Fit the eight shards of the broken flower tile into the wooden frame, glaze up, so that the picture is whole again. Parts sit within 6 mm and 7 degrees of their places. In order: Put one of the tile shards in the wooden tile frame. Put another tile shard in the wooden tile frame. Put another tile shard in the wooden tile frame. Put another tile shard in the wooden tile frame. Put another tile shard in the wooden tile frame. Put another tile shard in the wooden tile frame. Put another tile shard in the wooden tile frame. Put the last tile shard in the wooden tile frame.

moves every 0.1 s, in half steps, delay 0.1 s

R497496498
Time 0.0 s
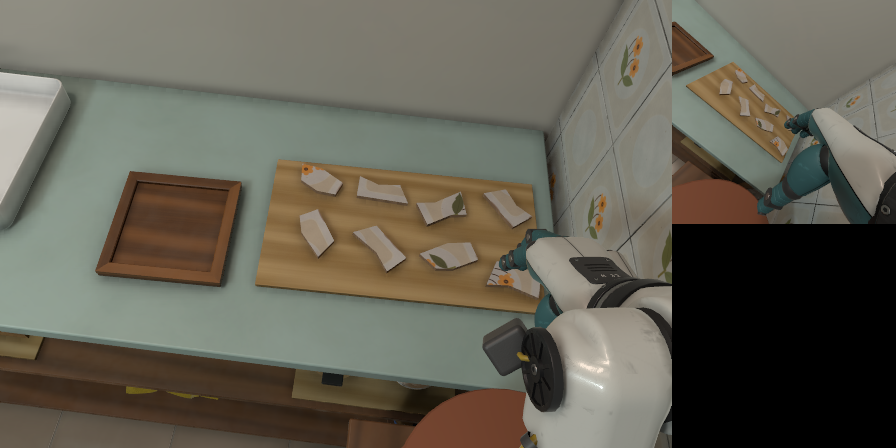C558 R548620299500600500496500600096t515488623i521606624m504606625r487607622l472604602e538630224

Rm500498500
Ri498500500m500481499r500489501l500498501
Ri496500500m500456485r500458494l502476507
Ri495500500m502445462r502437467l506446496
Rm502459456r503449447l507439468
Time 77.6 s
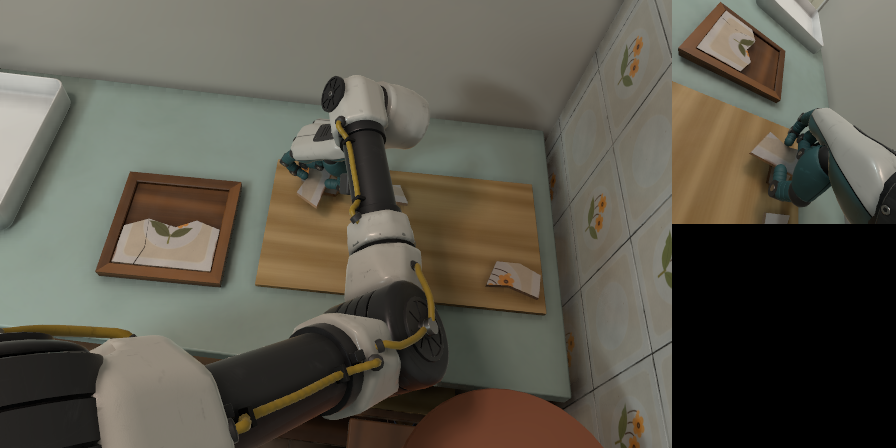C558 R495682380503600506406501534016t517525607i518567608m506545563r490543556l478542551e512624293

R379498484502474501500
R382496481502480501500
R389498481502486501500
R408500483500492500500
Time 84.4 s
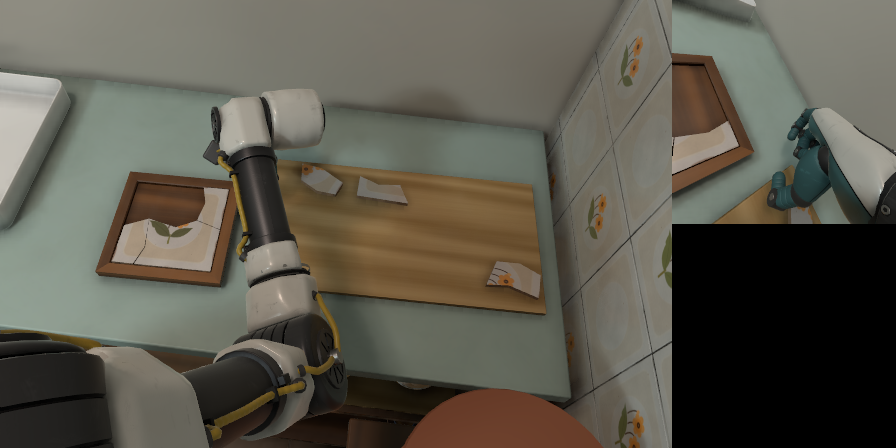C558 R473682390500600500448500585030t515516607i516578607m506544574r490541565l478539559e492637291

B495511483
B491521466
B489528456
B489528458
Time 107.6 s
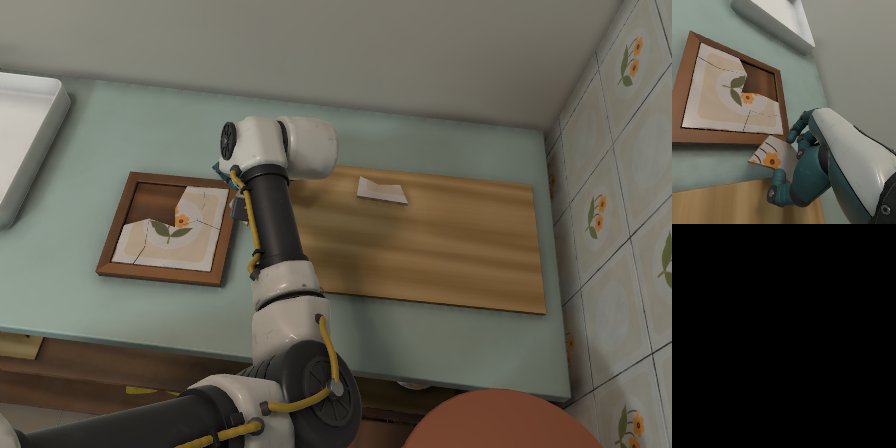C558 R469682372503600505416500554024t517519607i516573608m506545563r490542556l478542551e493624279

R377496507500448500500
R382496506500450500500
R398498506503456500500
R419502504503466500500
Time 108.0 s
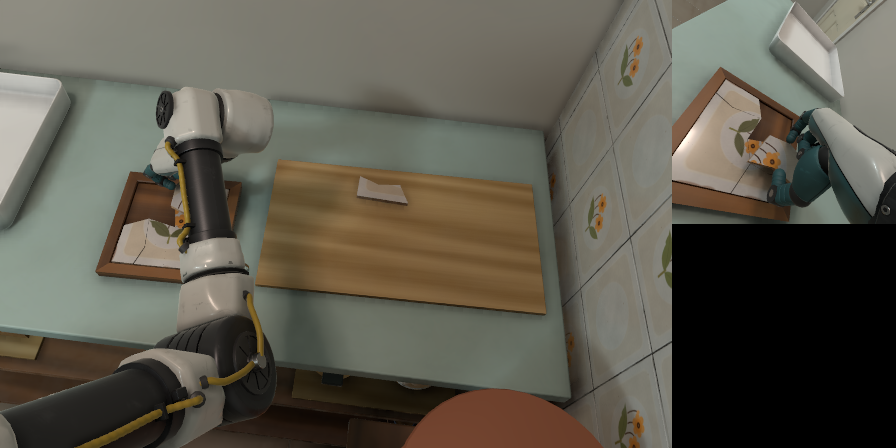C558 R445682374501600507402500522024t517519607i516573608m506545563r490542556l478542551e474633288

R449510501501478498500
R471514498500488500500
R490514497
R497512498
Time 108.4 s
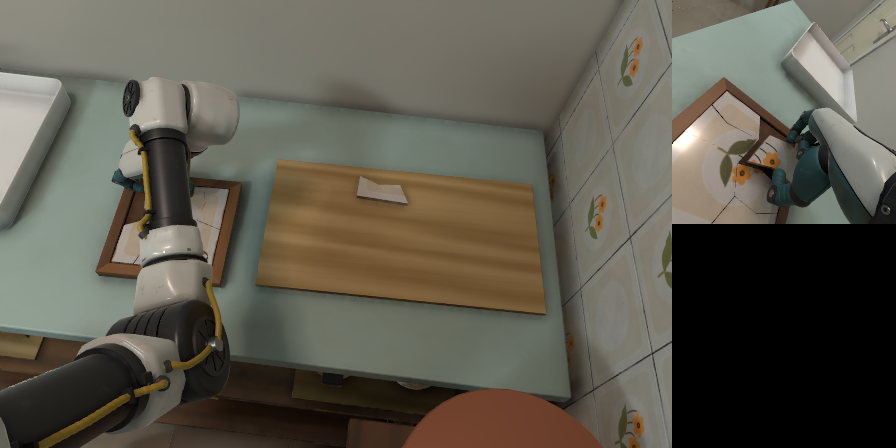C558 R436684375501600508400500509024t517519607i516573608m506545563r490542556l478542551e463635293

hold
hold
hold
hold
R498500496497500500500
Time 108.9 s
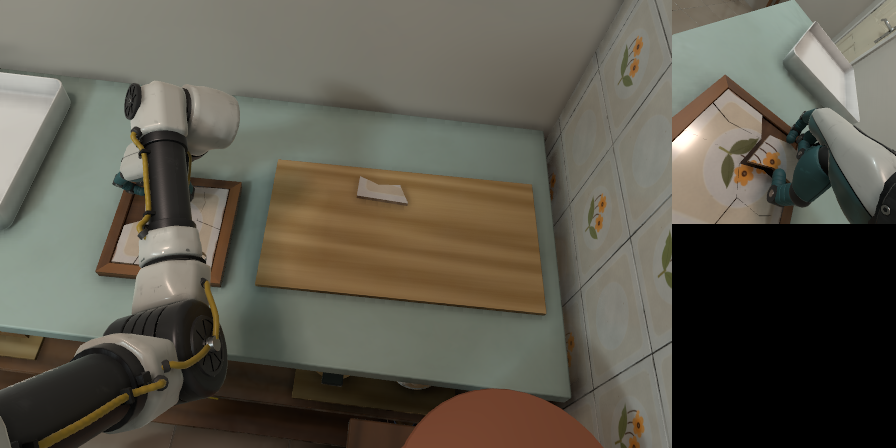C558 R436686375500600508400500508024t517519607i516573608m506545563r490542556l478542551e462635293

R497502498494498501500
R498504499494498501500
R498506499
R500510497
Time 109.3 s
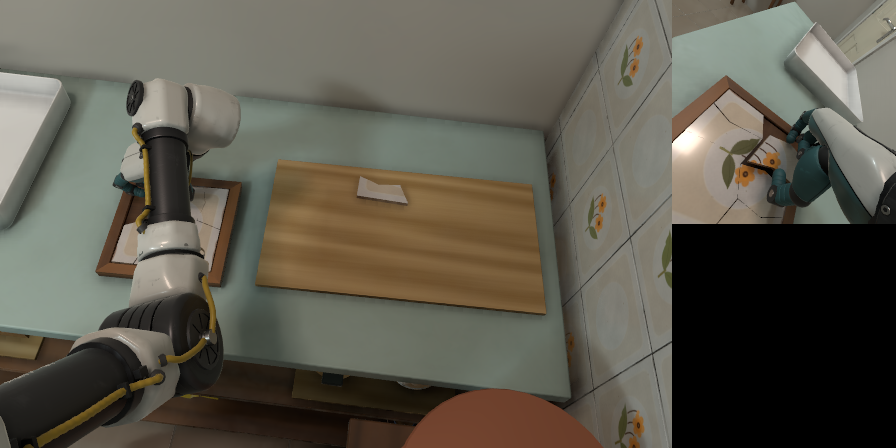C558 R436687374500600505400500507024t517519607i516573608m506545563r490542556l478542551e461634294

R500510497
R502504494
R504500491
R507498490497500500500
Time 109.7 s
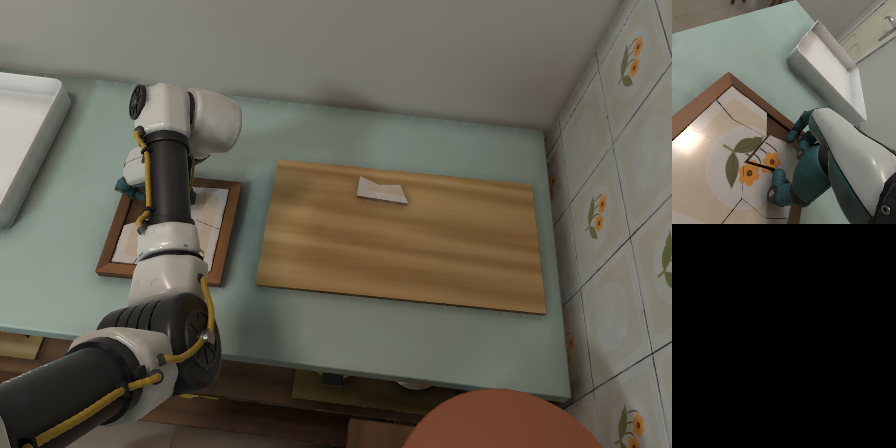C558 R436689374500600505400500508024t517519607i516573608m506545563r490542556l478542551e460634295

R505498494489500502500
R501500498484500501500
R498500499487500500500
R498498499
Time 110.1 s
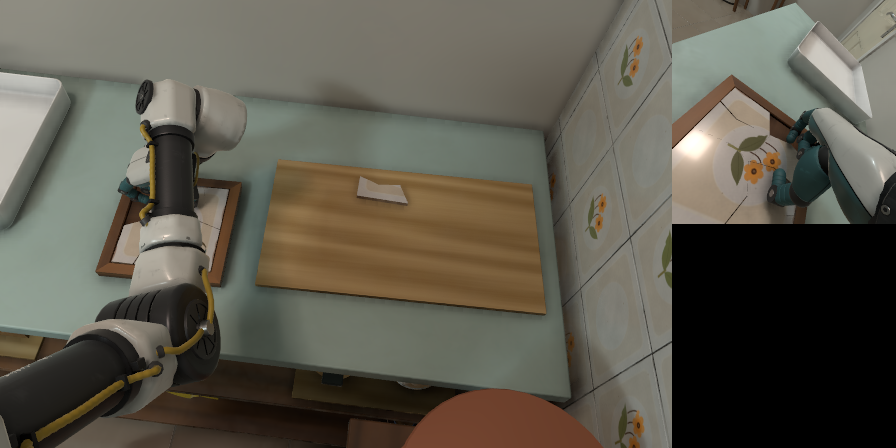C558 R437690373499600497400500508024t516520607i516573608m506545563r490542556l478542551e460633297

hold
hold
hold
Ri502491497r500501500
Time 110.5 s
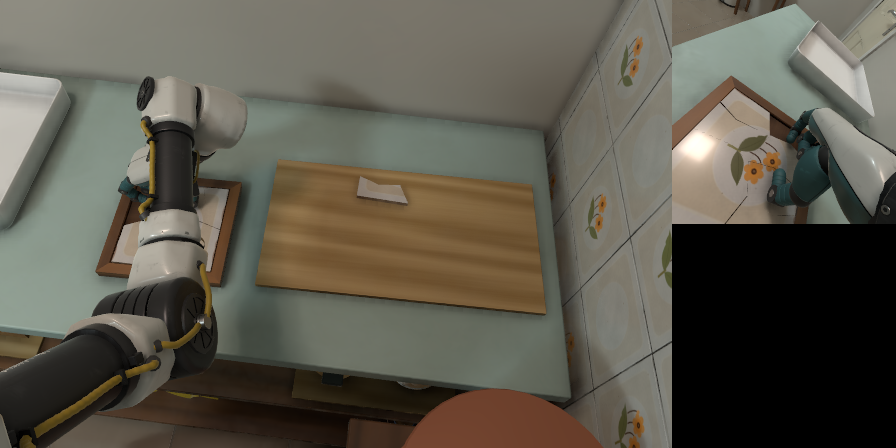C558 R437690373499600496400500508024t516520607i516573608m506545563r490542556l478542551e459632298

Rt500504499i501496499
Rt500499500i500501500r500499500
Rt499497500i499503500r500499500
Rt499495501i499505500
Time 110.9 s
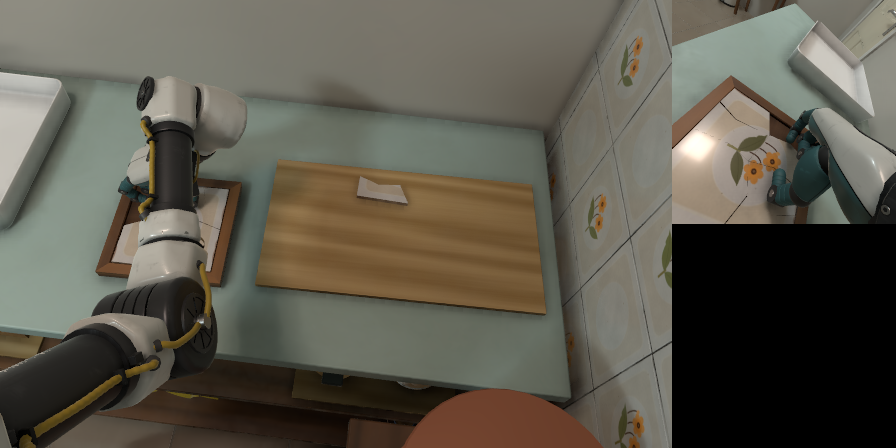C558 R437690373499600496400500508025t516519607i517573608m506545563r490542556l478542551e459632298

Rt500496500m500499504r500499502l500499502
Rt500499500m500499506r500499506l500499503
Rm500500506
Rm500500506l501498503
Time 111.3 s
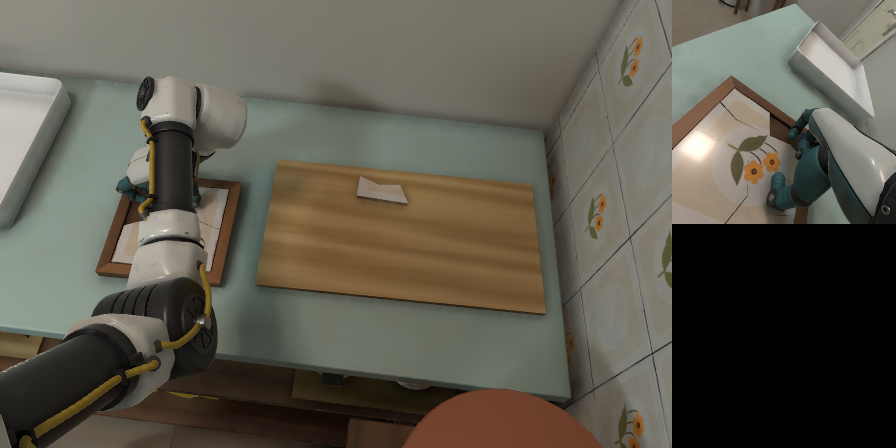C558 R437690373499600496400500508030t516515607i516578608m506543567r490540560l478541554e459632298

Rm500500505r500500503l501498503
R500494497l501499503
R500488497m500500502r500500502
R500482497r500500502l500500502
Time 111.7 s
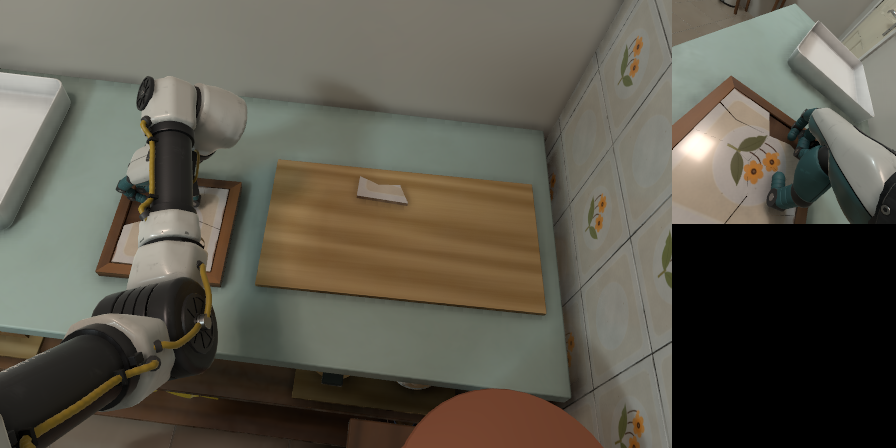C558 R437690373499600496400500508030t516516607i516578608m506544573r490540564l479539557e459632298

R501472498m500500501l500500502
R504464498500504500500
R520462500503512500500
R542468501503524500500
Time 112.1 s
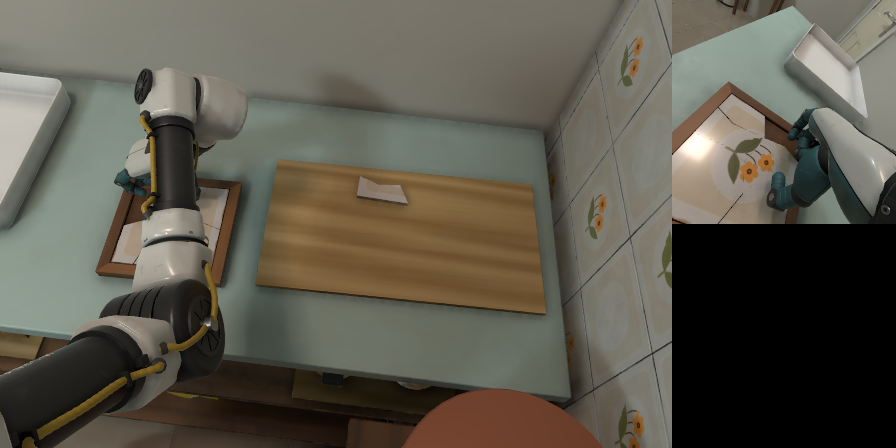C558 R438685373499600497400500509030t516516607i516578608m506544574r490540566l479539559e461632297

R575480504501540498500
R602490507500556500500
R624496509502568501500
R636496510503574500500
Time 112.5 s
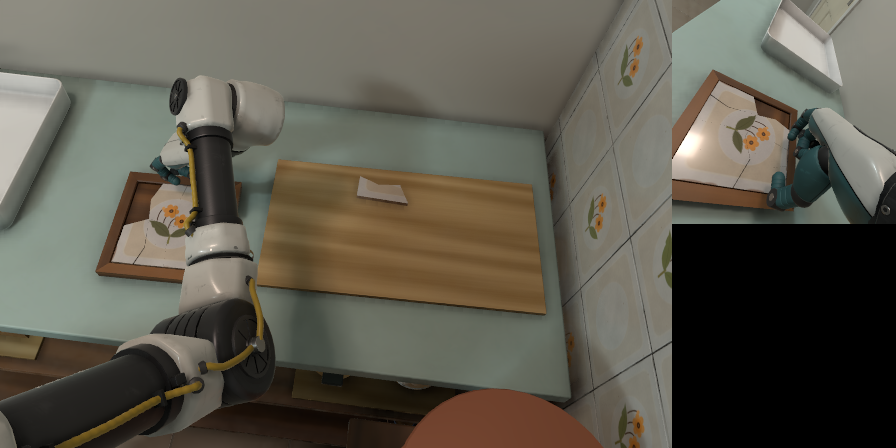C558 R454682375499600497408500538030t516516607i516578608m506544574r490540566l479539559e474631292

R638494509503576500500
R640496511502578497500
R640496511502578497500
R642496512502578497500
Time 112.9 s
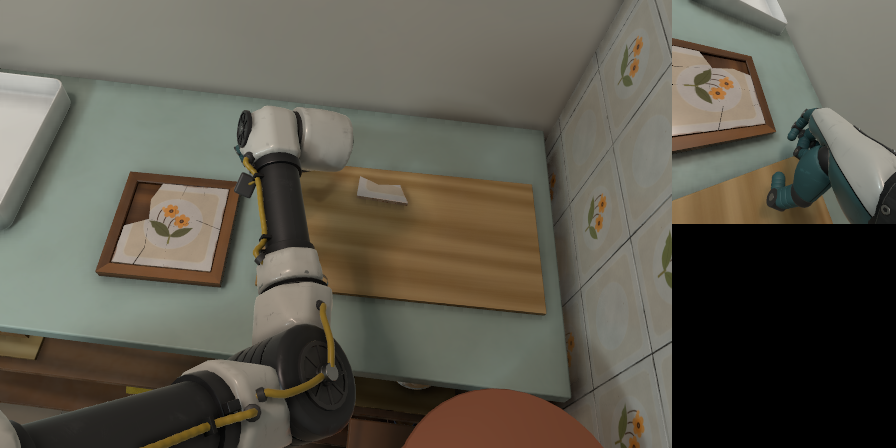C558 R481682378499600499438500579030t516516607i516578608m506544574r490540566l479539559e492624282

R643496510501578498500
R642498512501578498500
R628498509501572498500
R610500508501562496500
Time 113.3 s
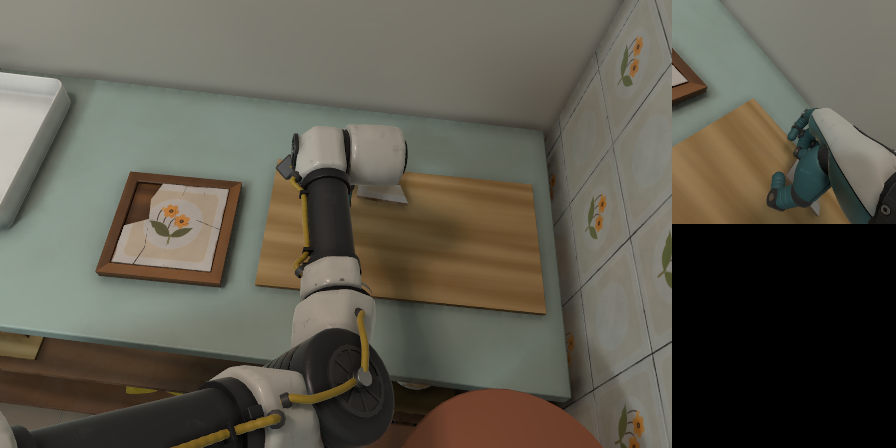C558 R509681381499600500486500599030t516516607i516578608m506544574r490540566l479539559e499618279

R579500505500546497500
R550502503500530497500
R526500502500516497500
R508500499
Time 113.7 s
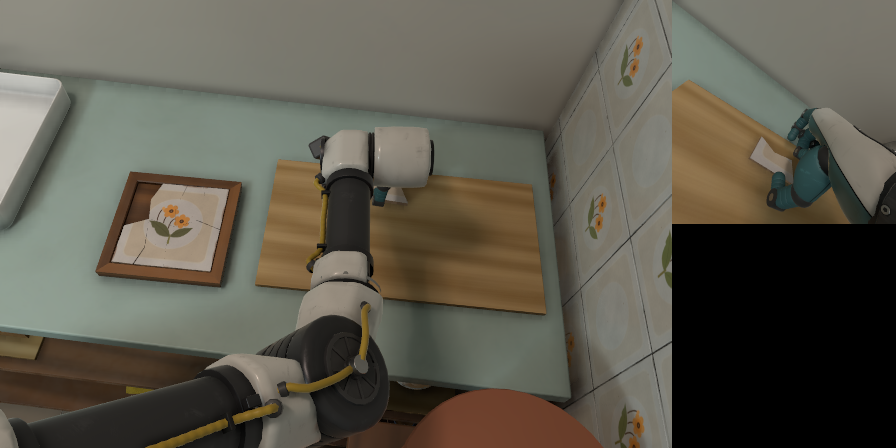C558 R524682382499600500514500599030t516516607i516578608m506544574r490540566l479539559e498617282

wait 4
R497496498
hold
R497496498
hold
hold
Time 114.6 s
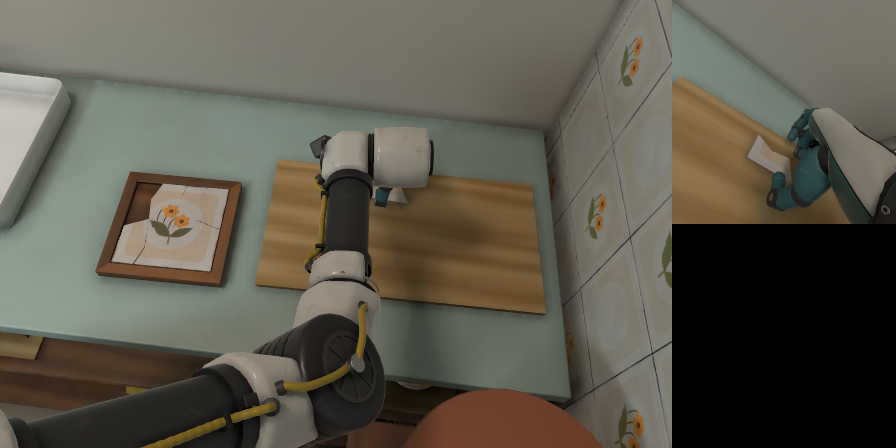C558 R524682382500600500515500599030t516516607i516578608m506544574r490540566l479539559e497618282

R497506498t501504500i501495500
R497516498
R497526500t501505500i501495500
R497530500t500501499i500499499
R497528500t500503499i500497499m500500499r500500499l500500499
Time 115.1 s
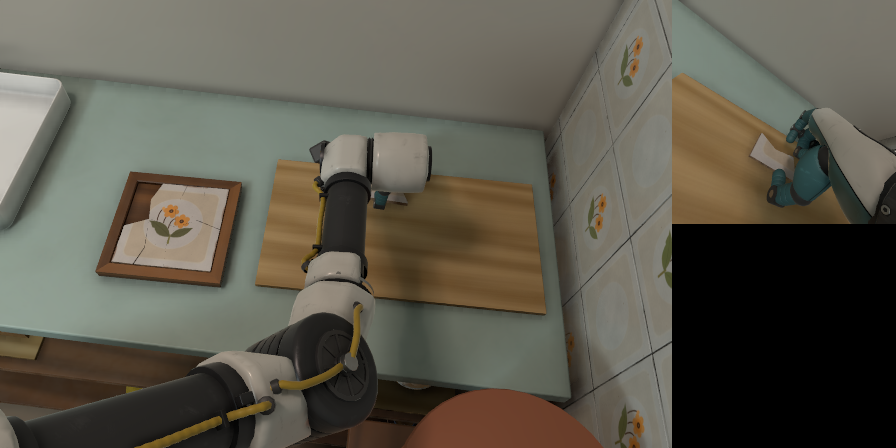C558 R524685382500600500515500599025t517519607i517574608m506544574r490540566l479539559e495619284

R497522498t500499499i500498499m499500500r500500501l500500501
R498512499t500502499i501495499m500500499r500500499l500500499
R498508496t500501500i500501500m500500501r500500501l500500501
Ri500499500m501500500r500500499l501500500
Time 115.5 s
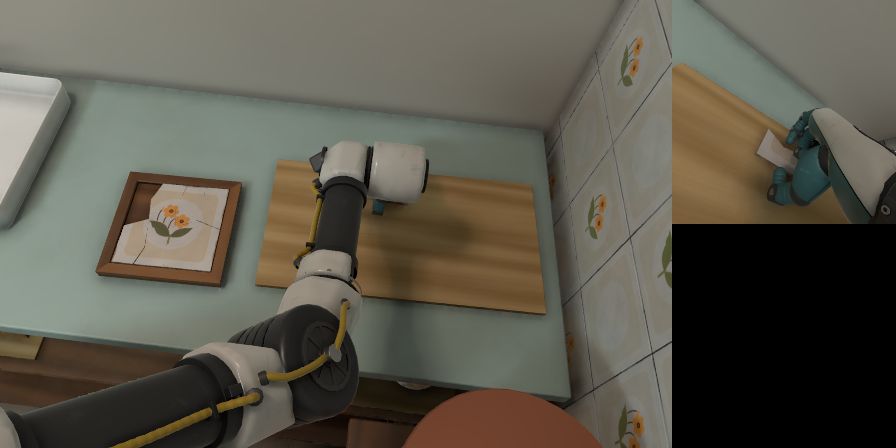C558 R524691383500600500515500599021t517521606i517570607m506544574r490540566l479539559e492621286

Rt500500501i499503501m500500501r500500501l500500501
hold
Rt500499500
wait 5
Rt501505500i501495500
hold
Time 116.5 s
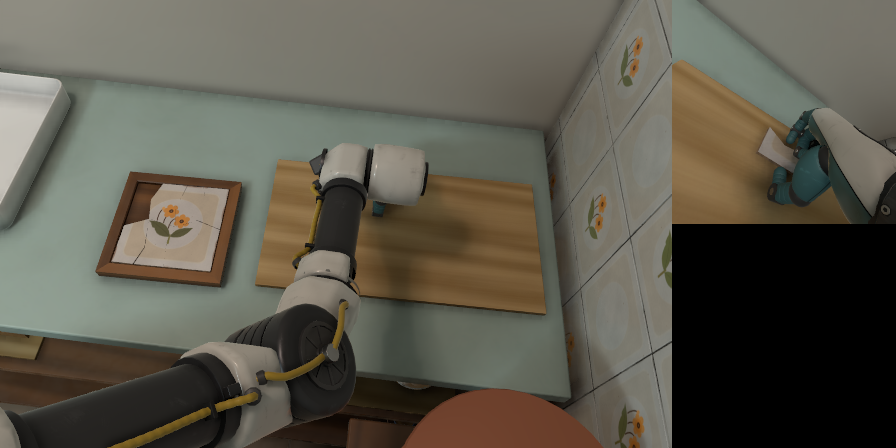C558 R524691382500600500515500599021t517522606i517572608m506544574r490540566l478539560e492621286

Ri501495500
Rt500502500i500495500
Ri500495500
Rt500498500i500499500
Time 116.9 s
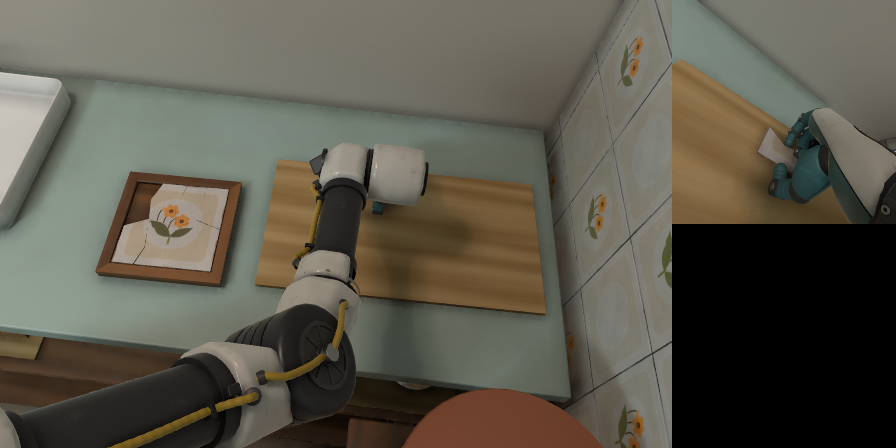C558 R524691383500600500515500599014t517526606i517566608m506544574r490540566l478539560e492621286

Rt500501499i501497498m500500499r500500499l501500499
R500496497t500505498i501495497m500500497r500500497l501500497
Rt500509497i501491496
Rm500500497r500500497l501500497
Ri502490496m500500497r500500497l501500497
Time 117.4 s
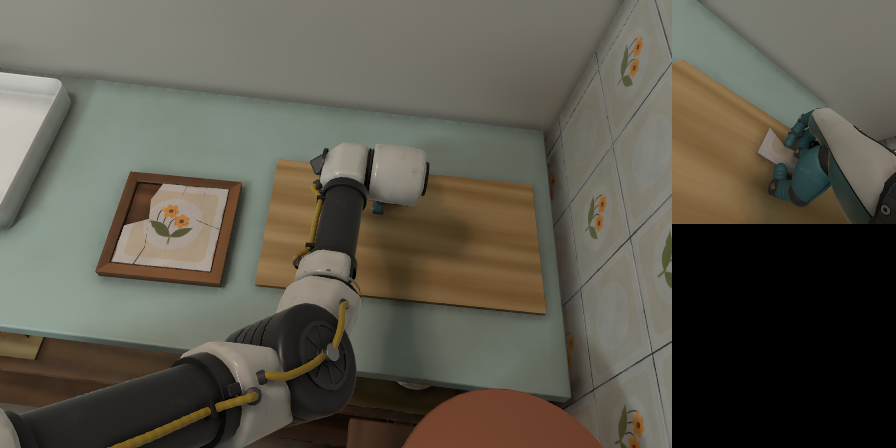C558 R524691382500600500515500599014t517526607i517566608m506544572r490540564l479539557e492621286

Rm500500497
Rm500500497r500500497l500500498
R497496498m500500497r500500497l500500498
hold
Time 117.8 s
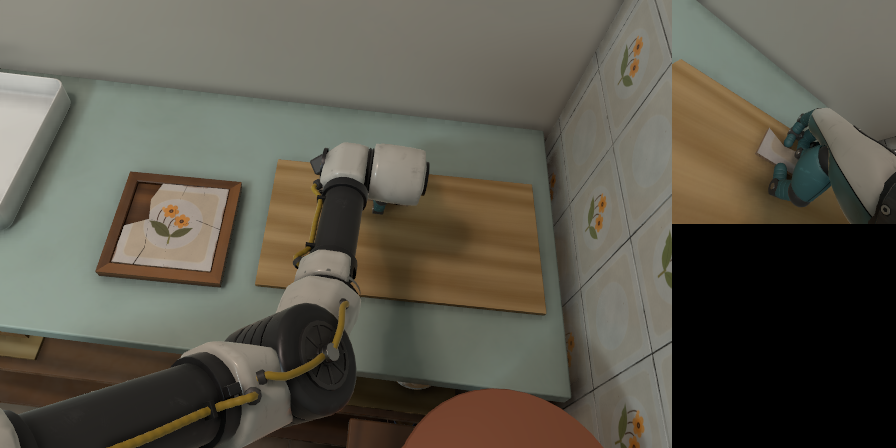C558 R524691382500600500515500599013t517526607i518566608m506544568r491540560l479539554e492621286

R497494498m500500497r500501497l500501498
R497486498
R497476498
R494464498499502502500m500501498r499501499l500501499
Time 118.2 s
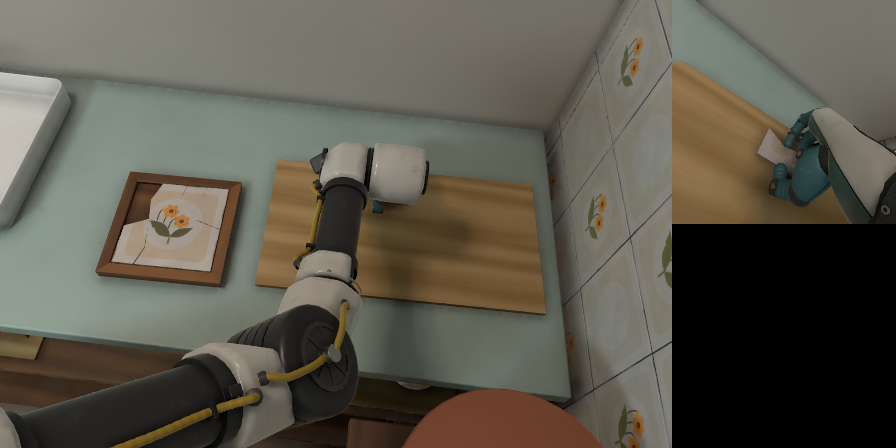C558 R524690382500600500515500599013t517526607i518566608m506544565r491541557l479540552e492621286

R490456497500504503500
R470456497500514503500
R448464493502524501500r500502499l500501499
R413478492499536502500
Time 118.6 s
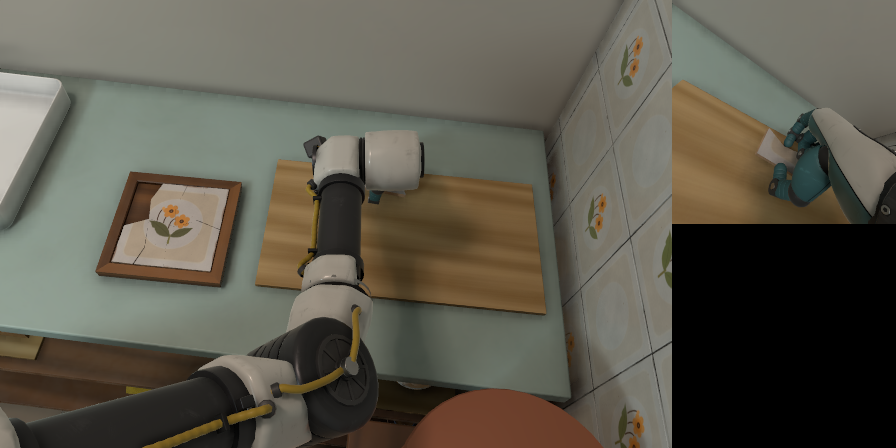C558 R522684382499600500519500598014t517526607i518566608m506545563r490542557l478541551e496619282

R387490490500548503500
R369496491500556503500
R359496491502562501500
R356494491502564501500
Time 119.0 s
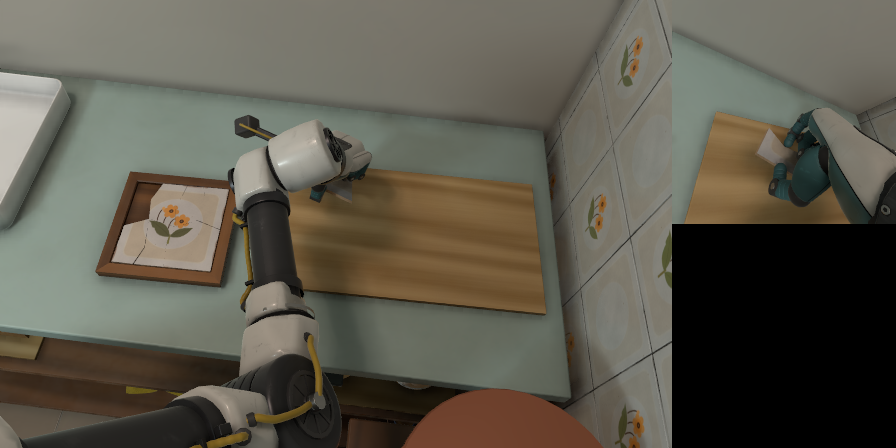C558 R499682380498600501551500586014t517526607i518566608m506545563r490543556l478542550e489629277

R354496490500566503500
R354498490500564503500
R354498490502562501500
R353498489502562501500
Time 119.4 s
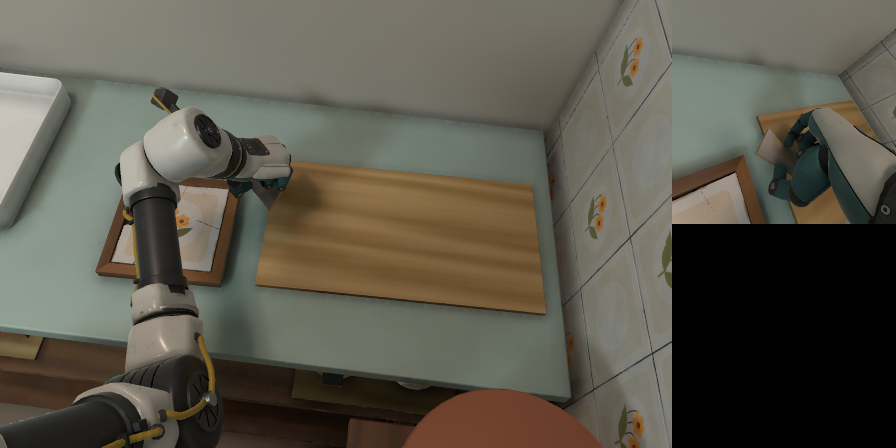C558 R472681378497600504583500556014t517526607i518566608m506545563r490543556l478542550e461641281

R354498490502564501500
R354498490502562501500
R362498491500558500500
R384498490500550500500
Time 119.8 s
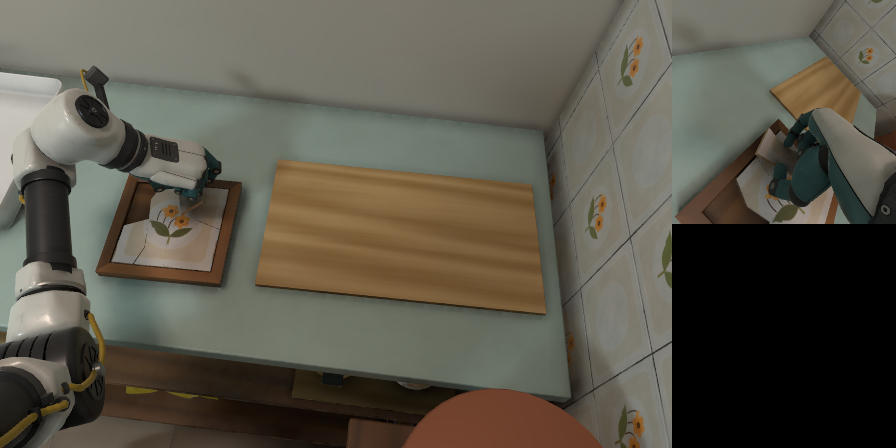C558 R444681376499600506598500518014t517526607i518566608m506545563r490543556l478542550e432641287

R410502492502540501500
R442510494502526501500
R466514495502514501500
R485514496
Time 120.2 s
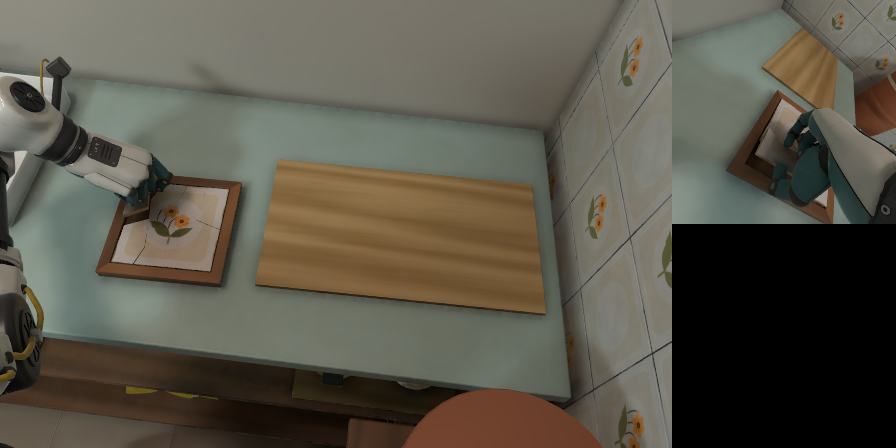C558 R429683375500600507600500493014t517526607i518566608m506545563r490543556l478542550e417634293

R494512498
hold
hold
hold
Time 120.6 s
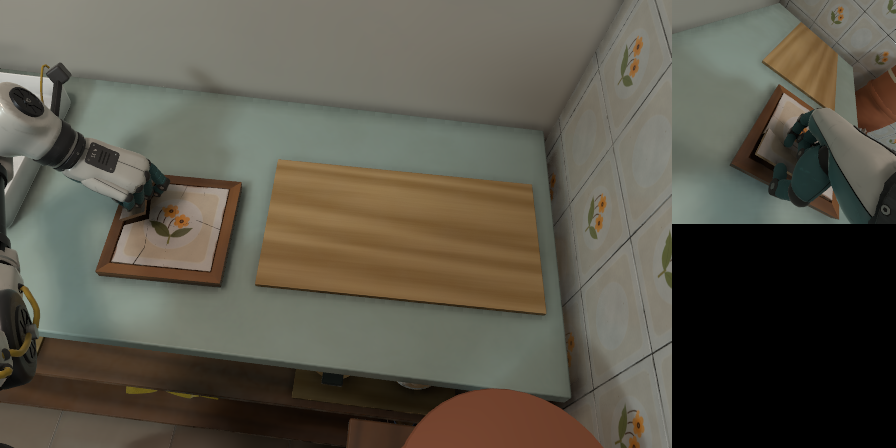C558 R427685375500600507600501492014t517526607i518566608m506545563r490543556l478542550e416633294

R500496497
R501502496503500500500
R502506497504500498500
R502508497
R501508498
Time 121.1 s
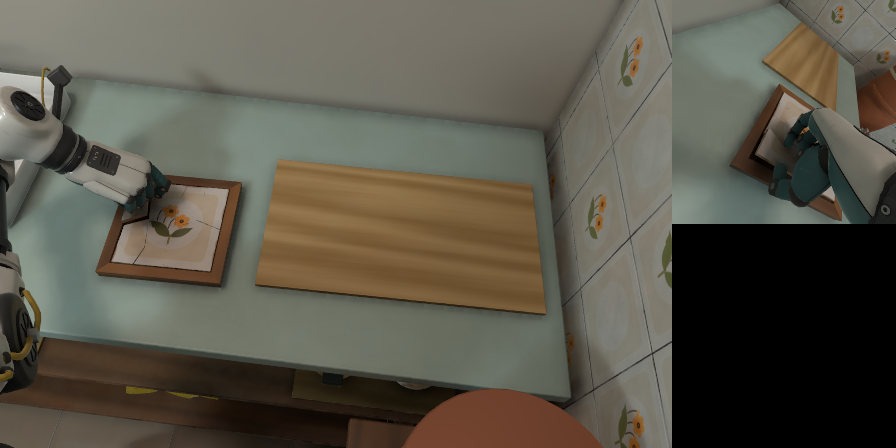C558 R428686374501600509600500492014t517526607i518566608m506545563r490543556l478542550e417634293

R500510497501500498500
R498510499
R498506496
R502500494
